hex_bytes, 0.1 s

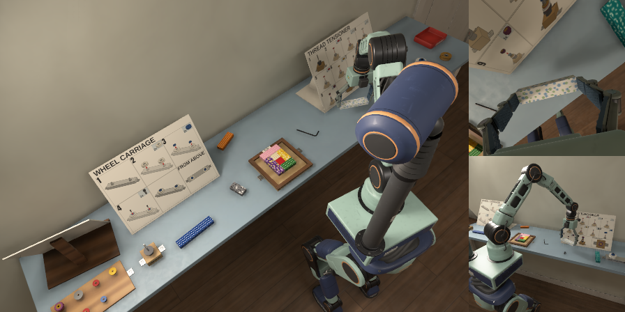R 413 1126 1114, 0 100 1, 99 -1 17, 126. Base. Camera 1217, -8 79 60, 99 10 0

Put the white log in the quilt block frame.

7616DE8027EB81091A204800800800
